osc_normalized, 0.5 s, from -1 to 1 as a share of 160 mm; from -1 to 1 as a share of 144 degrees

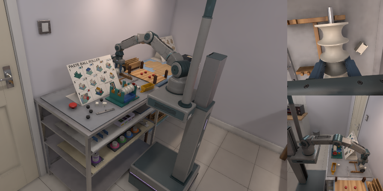R 725 -117 83, 0 0 -100, 100 0 0, 41. Base. Camera -427 1211 804, 47 -74 -48, -80 -58 12

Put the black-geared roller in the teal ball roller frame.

[0.001, 0.000, 0.012, 0.000, 0.000, 0.000, 0.96, 0.000, 0.000, 0.000]
